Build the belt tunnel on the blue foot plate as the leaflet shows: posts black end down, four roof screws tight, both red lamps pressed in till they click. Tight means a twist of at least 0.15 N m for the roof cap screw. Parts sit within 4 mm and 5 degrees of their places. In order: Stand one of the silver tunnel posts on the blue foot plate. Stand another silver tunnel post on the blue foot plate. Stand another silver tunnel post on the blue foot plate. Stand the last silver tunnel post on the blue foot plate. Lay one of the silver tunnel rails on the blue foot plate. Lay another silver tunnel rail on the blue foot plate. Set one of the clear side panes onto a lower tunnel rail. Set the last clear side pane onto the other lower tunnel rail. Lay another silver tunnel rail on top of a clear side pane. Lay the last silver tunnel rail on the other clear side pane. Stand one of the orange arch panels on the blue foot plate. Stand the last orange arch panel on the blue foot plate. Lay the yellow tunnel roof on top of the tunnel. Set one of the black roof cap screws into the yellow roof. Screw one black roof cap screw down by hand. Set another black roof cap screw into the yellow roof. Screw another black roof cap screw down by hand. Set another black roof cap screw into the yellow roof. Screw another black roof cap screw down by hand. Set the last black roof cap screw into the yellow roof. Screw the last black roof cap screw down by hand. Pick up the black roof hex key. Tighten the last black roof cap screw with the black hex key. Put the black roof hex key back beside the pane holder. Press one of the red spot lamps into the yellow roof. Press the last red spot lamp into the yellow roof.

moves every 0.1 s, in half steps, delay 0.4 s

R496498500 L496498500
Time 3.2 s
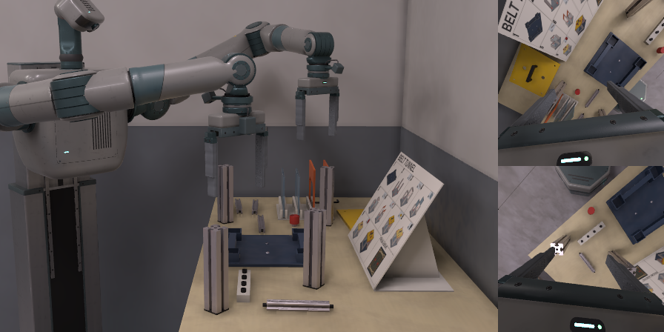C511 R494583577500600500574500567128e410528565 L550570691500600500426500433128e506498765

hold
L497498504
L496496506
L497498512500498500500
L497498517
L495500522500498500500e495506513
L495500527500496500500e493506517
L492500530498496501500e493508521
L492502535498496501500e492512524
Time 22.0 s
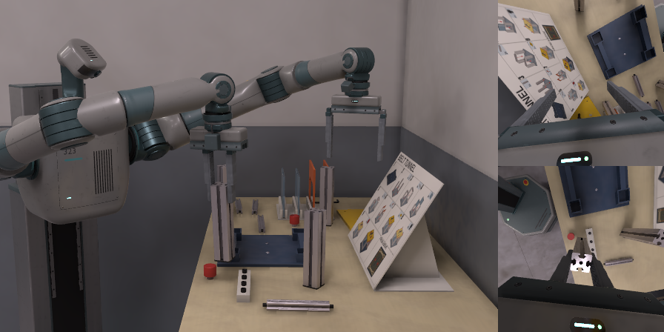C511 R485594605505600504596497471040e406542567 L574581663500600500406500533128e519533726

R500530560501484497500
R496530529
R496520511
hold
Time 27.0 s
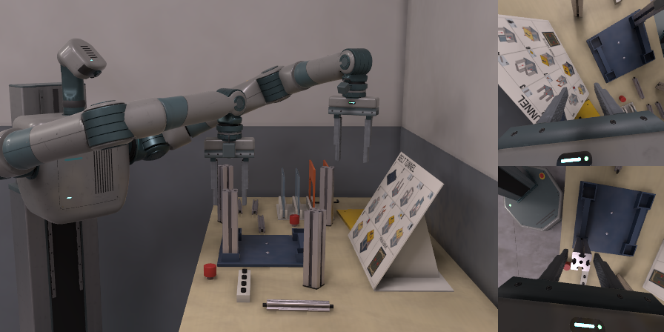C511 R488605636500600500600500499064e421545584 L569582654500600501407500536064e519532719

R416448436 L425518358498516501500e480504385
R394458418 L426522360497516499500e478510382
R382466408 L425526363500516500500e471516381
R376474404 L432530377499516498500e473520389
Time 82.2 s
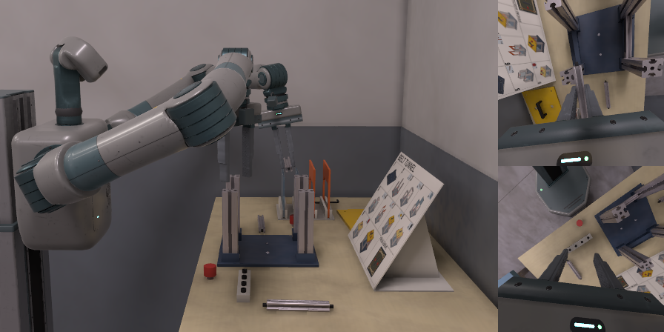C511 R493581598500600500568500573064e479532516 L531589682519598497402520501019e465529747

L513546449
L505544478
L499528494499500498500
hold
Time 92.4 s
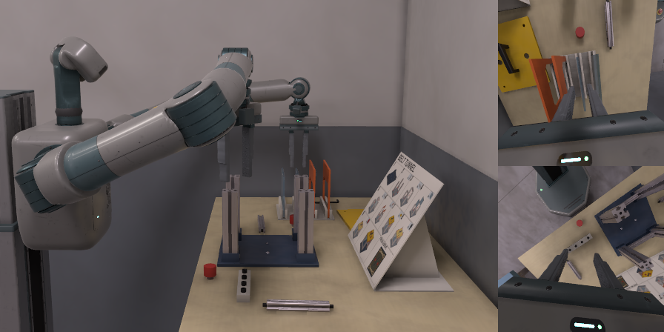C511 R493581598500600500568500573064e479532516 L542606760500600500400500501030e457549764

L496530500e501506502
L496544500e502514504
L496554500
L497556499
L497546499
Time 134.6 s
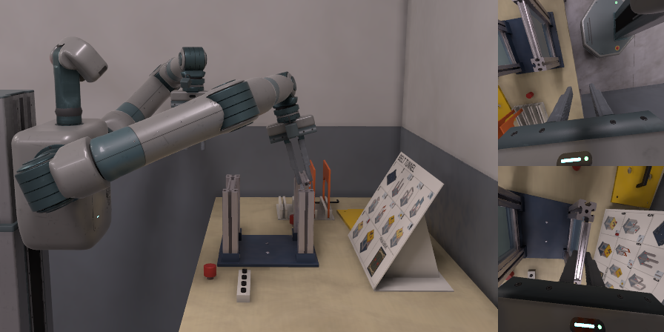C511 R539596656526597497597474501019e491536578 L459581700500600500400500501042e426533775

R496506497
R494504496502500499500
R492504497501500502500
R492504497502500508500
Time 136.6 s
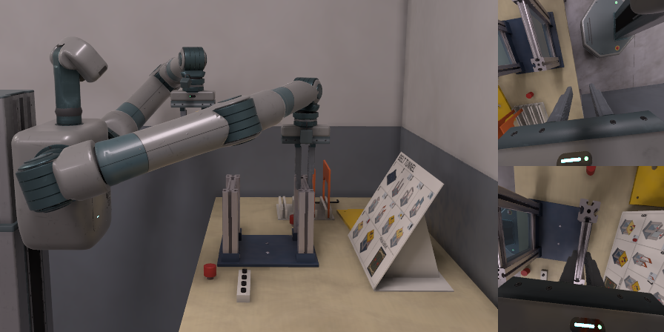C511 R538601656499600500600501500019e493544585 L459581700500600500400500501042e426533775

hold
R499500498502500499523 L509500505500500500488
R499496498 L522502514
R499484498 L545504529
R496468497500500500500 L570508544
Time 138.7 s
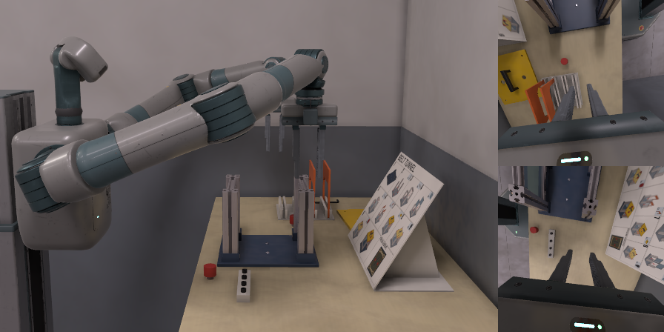C511 R536581601500600500600500500042e487534533 L526590742499600499400499501030e449541767

L569532542
L543528526
L521518512
hold
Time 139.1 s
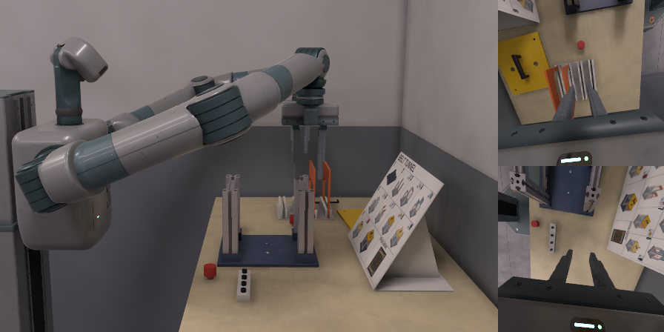C511 R536581598500600500600500500042e486534531 L547595756498600499400499501030e466544755

hold
hold
hold
hold
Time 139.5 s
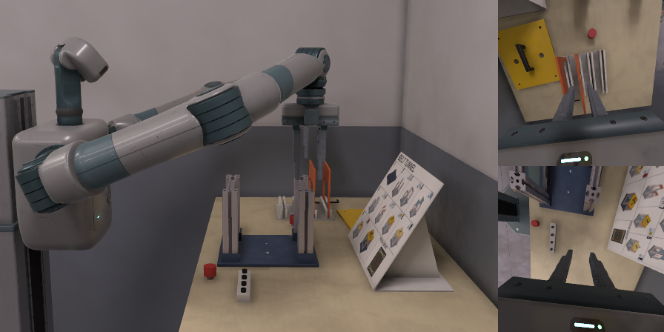C511 R536580597500600500600500500042e486534531 L555599761499600499400499501030e471546750

L496496497
L496498497
L496504497
L496512497
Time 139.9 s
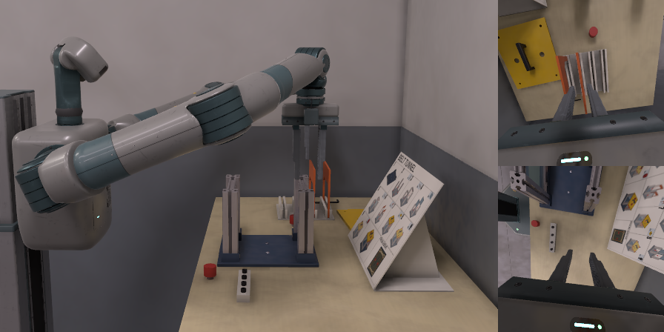C511 R536580597500600500600500500042e486534531 L555600761500600500400500501030e471546750

L495528498e500512504
L492544497e496516511
L492554497
L493558499
L496546497
L496532497
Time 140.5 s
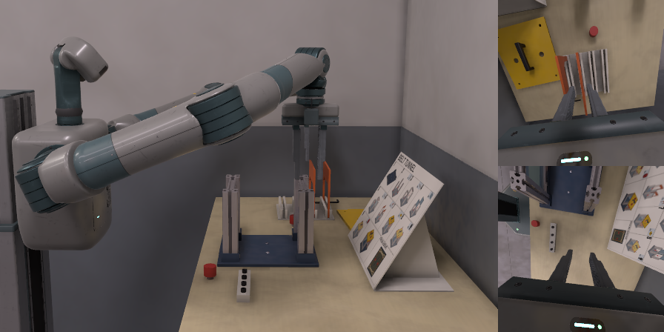C511 R536580597500600500600500500042e486534531 L555603760500600500400500501030e470548752

L496516497
hold
hold
L497498499500498500470
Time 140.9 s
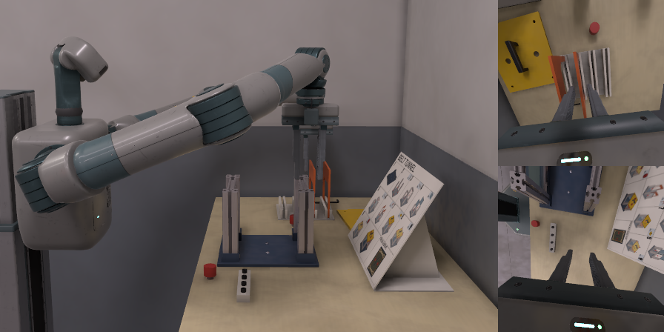C511 R536581598500600500600500500042e486534531 L554612761500600500400500501030e469551754

hold
hold
hold
hold
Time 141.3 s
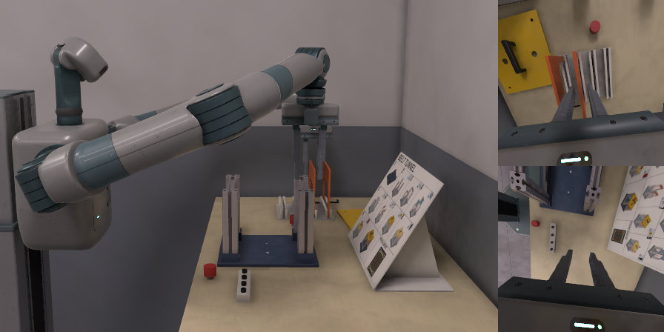C511 R536580597500600500600500500042e486534531 L554613761500600500400500501030e469552755

hold
hold
hold
L496496495
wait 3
L496482497
L496466497
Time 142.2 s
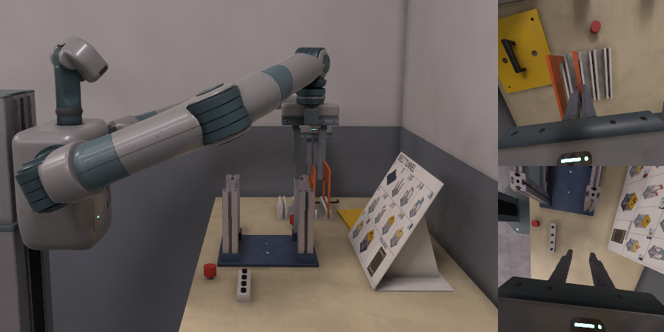C511 R536581597500600500600500500042e486534531 L554613761500600500400500500005e469552755

L496434497
L495408494
L486388476500488500500e505448473
L475380452500476500500e492436479
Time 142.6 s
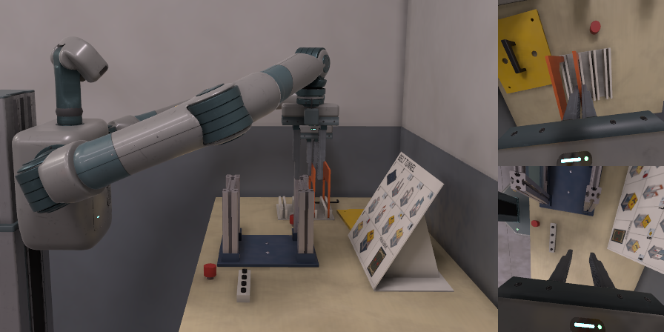C511 R536581598500600500600500500042e486534531 L554613760500600500400500501005e469551754

L458384422500458500500e476436496
L444392398500444500500e467442505
L434404381500434500500e464448508
L430414369500428500500e468450502
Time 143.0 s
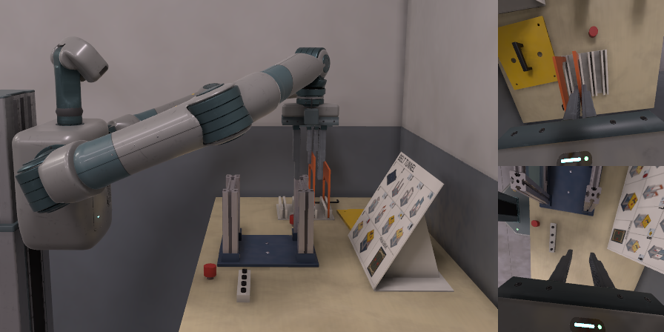C511 R536580598500600500600500500042e486534531 L553598759500600500400500497005e468543752

L428424364497424499500e472450498
L426430360497422499500e477448489
L425434358496422500500e481448483
L424438357496422500500e487446473
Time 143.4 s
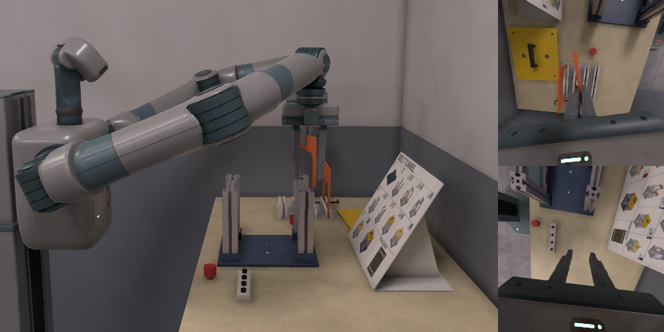C511 R536580597500600500600500500042e486534531 L545581743501600501406501466005e461534754

L424440357496422500500e491442467
L423442355496420502500e493438457
L423446355496420500500e493436452
L425452358496422500500e494436445
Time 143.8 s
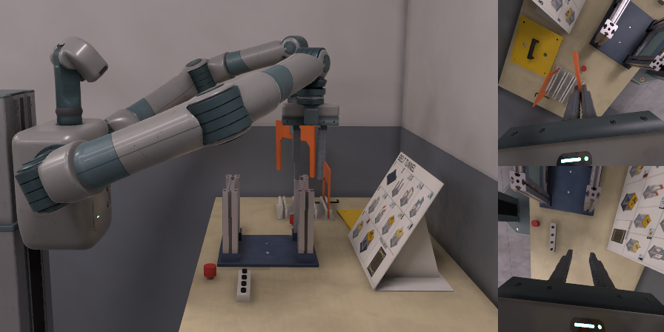C511 R536581597500600500600500500042e486534531 L534570720502600501429502429005e456524753

L433470375497430499500e494446452
L445490395498442501500e498458459
L463512433498462501500e504480476
L483526464e506498490
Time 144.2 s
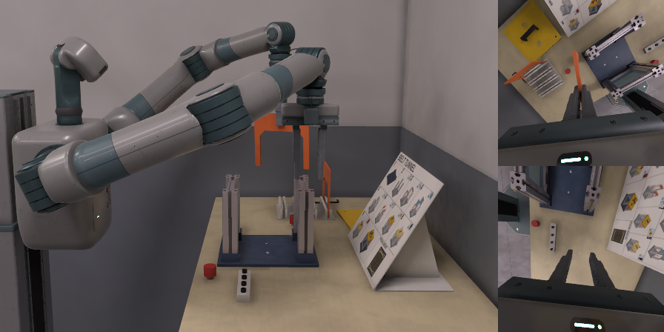C511 R536580597500600500600500500042e486534531 L523562700503600501462502407005e454516748

L493524486
hold
hold
hold
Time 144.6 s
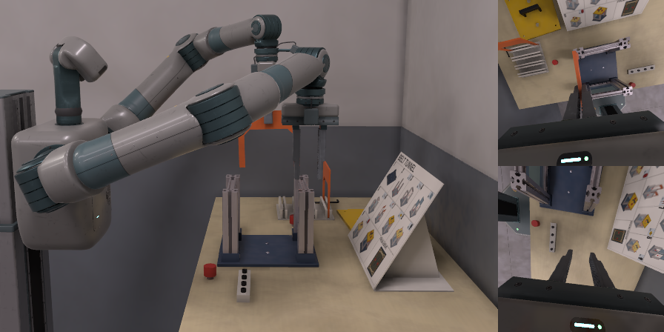C511 R536580597500600500600500500042e486534531 L513560681503600501497501400005e453508741

hold
hold
hold
hold
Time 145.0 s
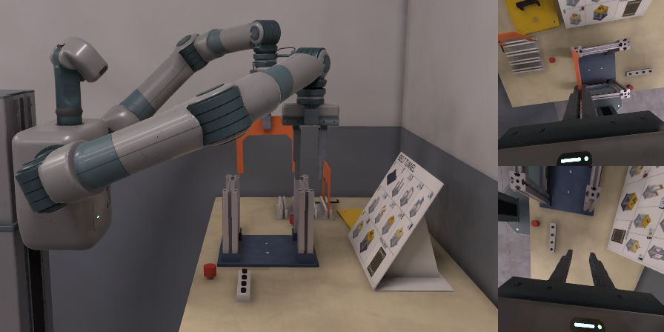C511 R536581597500600500600500500042e486534532 L513562681503600500499500400005e453509741

L498498501
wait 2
L497500499
L498504501
L499508503498500501500
L499510503
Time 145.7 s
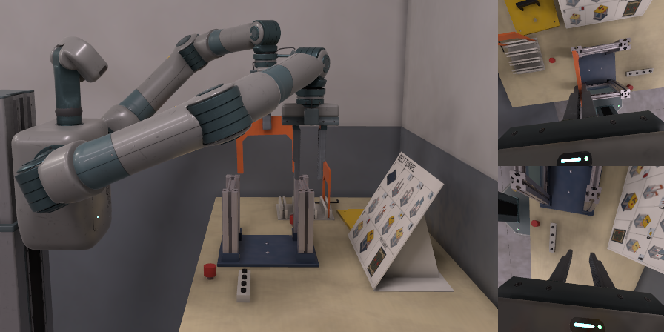C511 R536580597500600500600500500042e486534531 L513562681503600500499500400005e453509741

L498510501
L493508499
L490508498
L492508497
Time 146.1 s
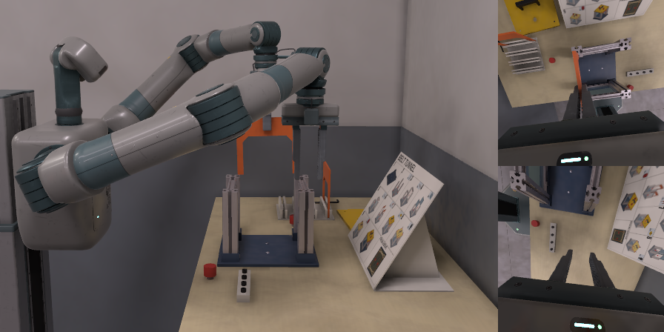C511 R536581597500600500600500500042e486534531 L513564681502600500499500400005e454510742

L495508498
L500510500501498502500
L502510499
L502506499
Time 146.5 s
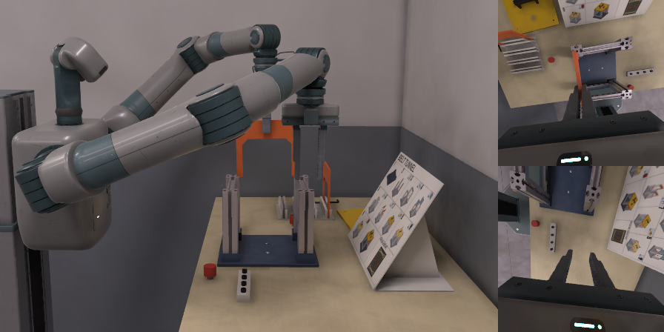C511 R536581597500600500600500500042e486534531 L513565681502600500499500400005e454511743

hold
L499498498500500500500
hold
hold
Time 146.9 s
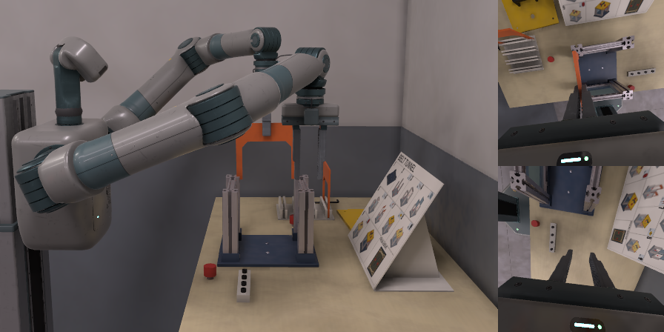C511 R536581597500600500600500500042e486534531 L513568681501600500500500400005e454512743

L499506498
L499518498499500503500
L500536500
L500552500e514520506
L499572498e515524508
L497586499
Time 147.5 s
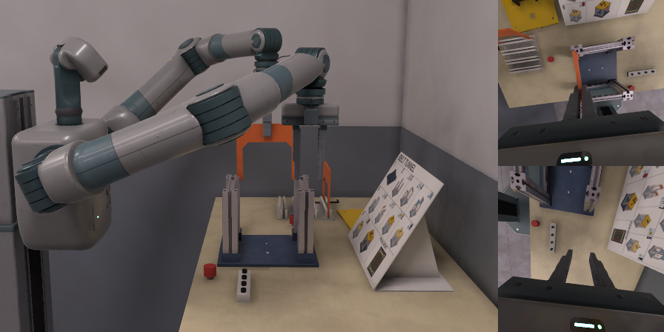C511 R536580597500600500600500500042e486534531 L513568681501600500500500400005e455512743

L496596497
L497602499
L499600498e525542510
L497596499e523538507
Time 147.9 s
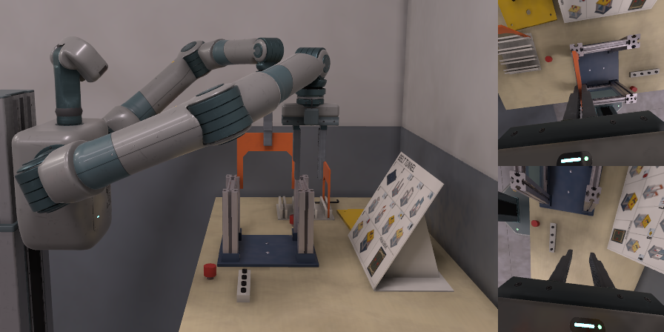C511 R536581597500600500600500500042e486534531 L514578681500600500500500400005e457516745

L497578499
L496560497
L496542497
L497528499
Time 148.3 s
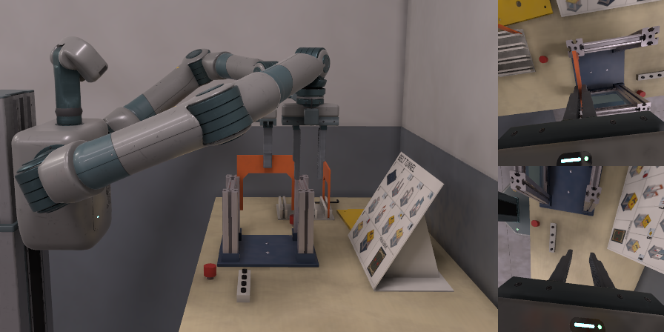C511 R536581597500600500600500500042e486534531 L514595681500600500500500400005e460523747

L497516499
hold
hold
L499500498500500500525
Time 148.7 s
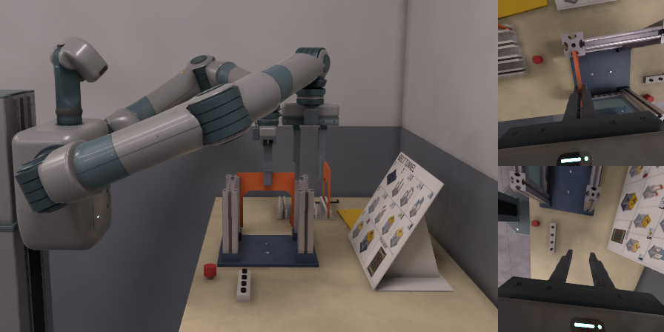C511 R536581597500600500600500500042e486534531 L514605681500600499500499400005e462526748

hold
hold
hold
L497496499
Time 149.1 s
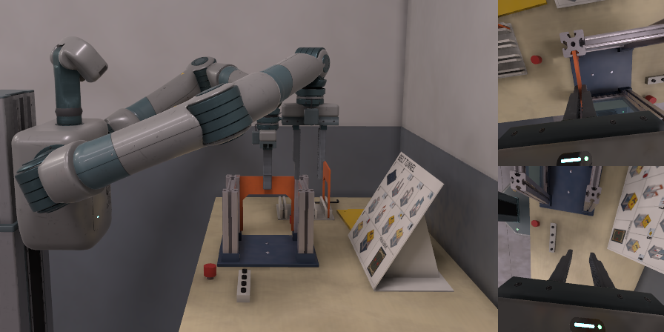C511 R536580597500600500600500500042e486534531 L514606681500600500500500400005e462527748

L497488499
L497476499
L497454499
L497434499e490472489
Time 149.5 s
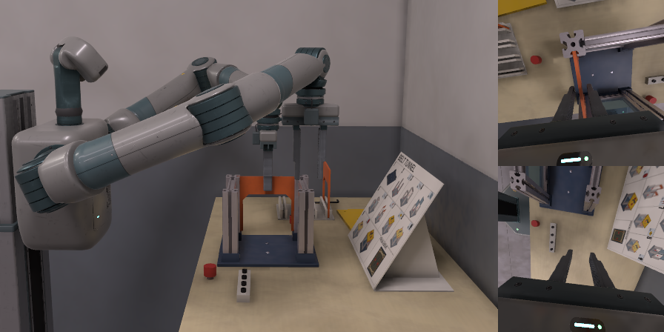C511 R536581597500600500600500500042e486534531 L514607681500600499500499400030e462527748

L497420499
L496416497
L496432497
L497452499
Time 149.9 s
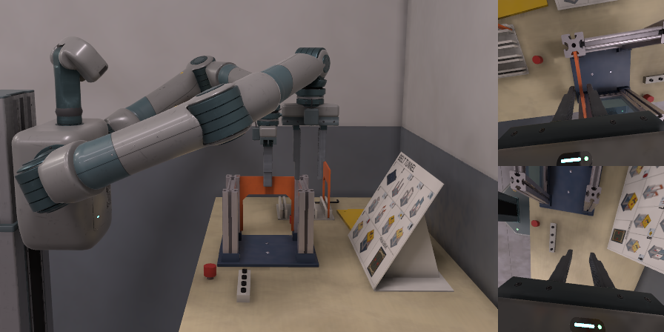C511 R536581597500600500600500500042e486534531 L514601681500600499500499400030e461525748

L499474498
hold
hold
hold
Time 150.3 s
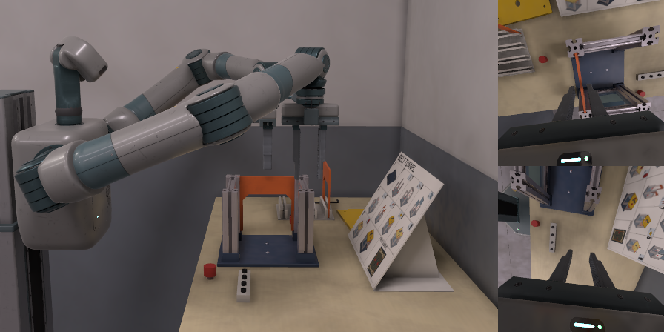C511 R536580597500600500600500500042e486534531 L514589681500600499500499400030e459520747

hold
B503503497
B511510489
B522519478
L504504505 B533528468
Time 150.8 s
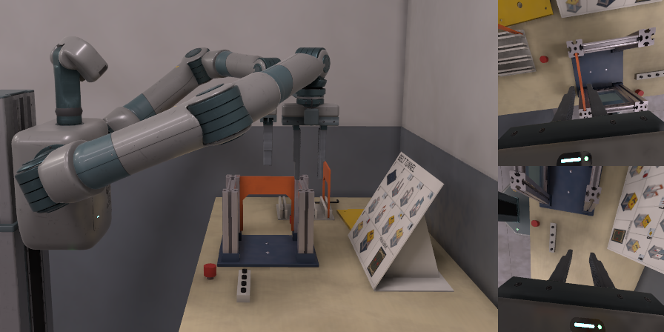C511 R536581597500600500600500500042e486534531 L514588681500600499500499400030e459519747

B541534461
B544537457
B542536458
B537531463
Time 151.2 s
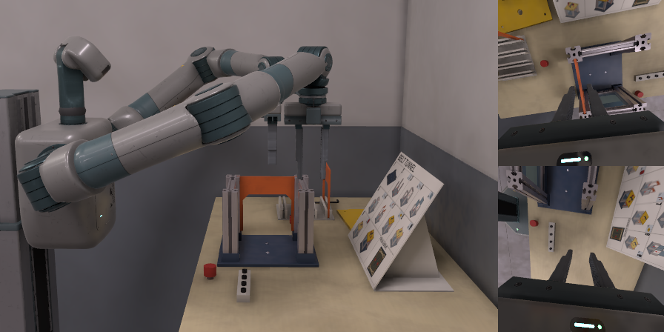C511 R538580595500600500600500497042e488534532 L519587680501600500496500400030e467519748

B529524471
B518515482
hold
hold
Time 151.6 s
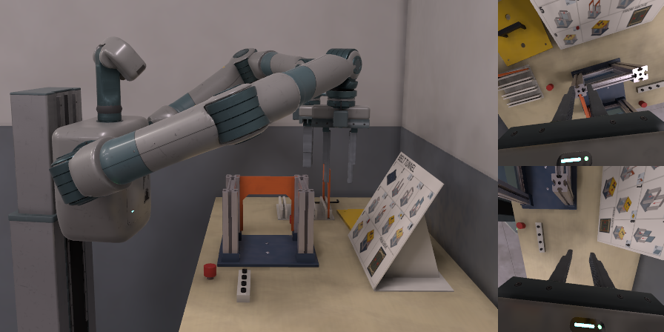C511 R556581591499600500599501483042e496534533 L548589677499600499483499402030e508520750

hold
hold
hold
hold
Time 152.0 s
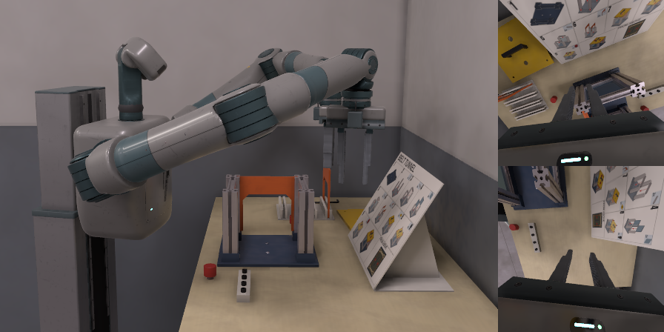C511 R560581587499600500598501479042e497534533 L557588674499600499478499402030e516519750

hold
hold
hold
hold
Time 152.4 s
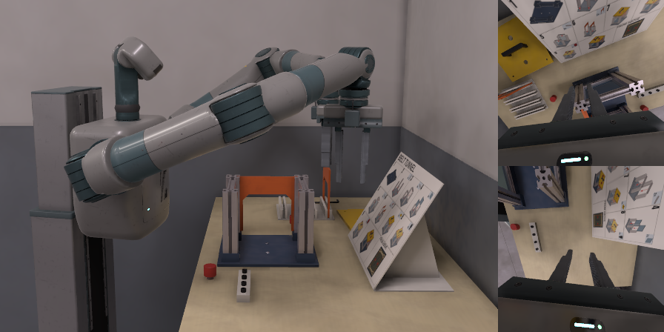C511 R560581587500600500598500479042e498534534 L556588674500600499478499402030e516520750

hold
L499500512500506500500
L501500526500512500500
L505500556500524500500
